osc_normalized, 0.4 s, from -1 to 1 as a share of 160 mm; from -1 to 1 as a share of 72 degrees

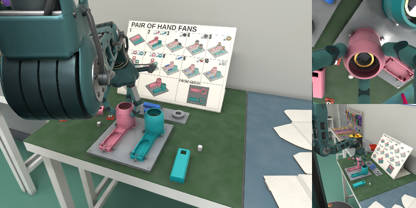R 293 206 73, 2 1 -100, -83 -55 -2, 55, tips 0 -36 152, 32 18 152, -31 18 152. Base. Camera -22 -266 422, 59 62 -51, 72 -69 0

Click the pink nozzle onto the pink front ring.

[0.001, 0.002, -0.002, 0.000, 0.000, 0.000, 0.49, 0.000, 0.234, -0.134, -0.274, -0.151, -0.220, 0.267, -0.153, -0.221, 0.000, 0.000, 0.000]
